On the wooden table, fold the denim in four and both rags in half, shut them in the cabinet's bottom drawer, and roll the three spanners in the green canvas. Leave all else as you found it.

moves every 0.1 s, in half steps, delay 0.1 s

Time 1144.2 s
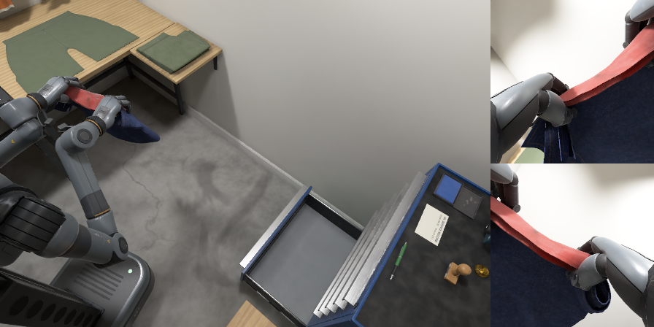C558 R404703431518579559531438572001t520545620i525563625m506561625r487551619e411734319 L365703448531579554469562428003t515457621i525438625m506437625r486441622e275732376

B505500500
B505500500
B504500500
B503500500
B502500500
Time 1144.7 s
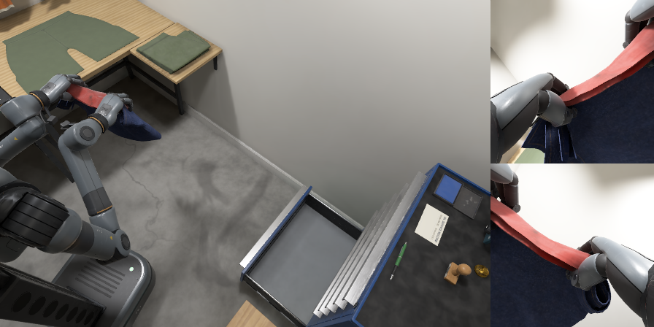C558 R405703434518579559531438572001t520544620i525563625m506561625r487551619e412734321 L366703451531579553469562428003t515457621i525438625m506437625r486441622e276732379

B502500500
hold
hold
B506500501
B518500501
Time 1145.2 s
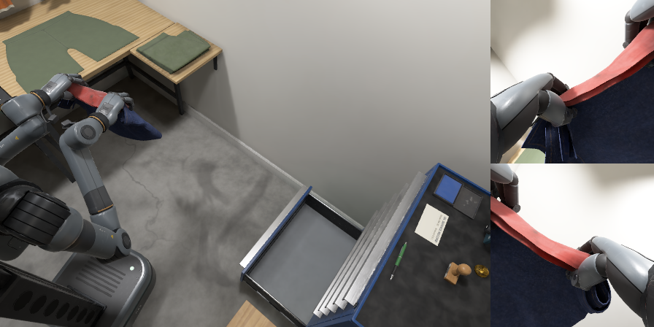C558 R405703435518579559531438572001t520544620i525563625m506561625r487551619e412734322 L367703452531579554469562428003t515457621i525438625m506437625r486441622e276732380

B531500501
B536500500
B530500500
B516500500
hold
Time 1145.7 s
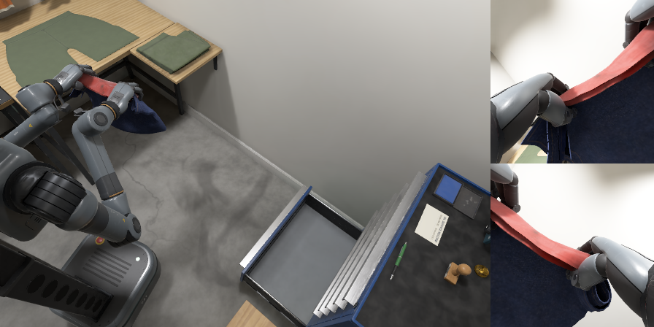C558 R412704450518579559531439573001t520544620i525563625m506561625r487551619e418734336 L373704467531579553469561427003t515457621i525438625m506437625r486441622e283732394

hold
B500500500
B502500500
B503500500
B504500500
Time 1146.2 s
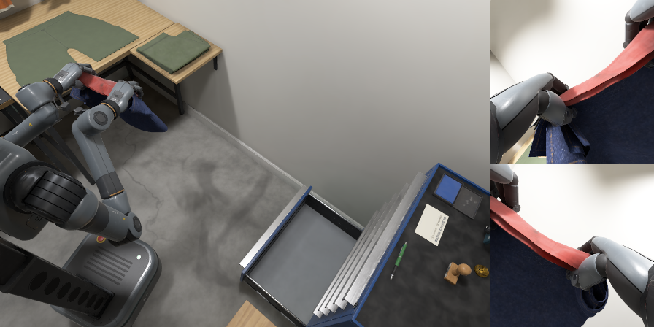C558 R411702449518578559531438572001t520545620i525563625m506561625r487551619e418734336 L372702465531578554469562428003t515457621i525438625m506437625r486441622e282732394

B504500500
B504500500
B505500500
B506500500
B507500500
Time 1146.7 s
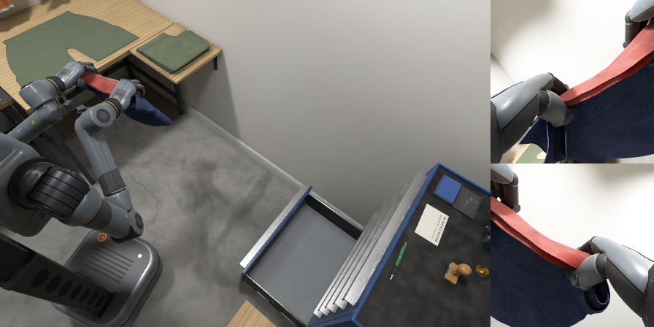C558 R412703451518578559531438572001t520544620i525563625m506561625r487551619e419734338 L373702467531579554469562428003t515457621i525438625m506437625r486441622e283732396

B507500500
B507500500
B507500500
B508500500
B509500500
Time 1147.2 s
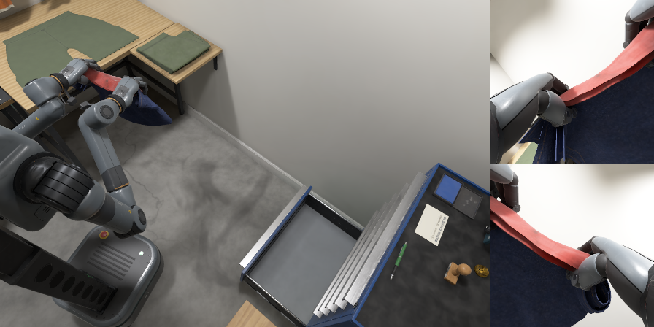C558 R414703455518578559531438572001t520544620i525563625m506561625r487551619e421734343 L375703472531579554469562427003t515457621i525438625m506437625r486441622e285732400

B509500500
B509500500
B510500500
B510500500
B510500500
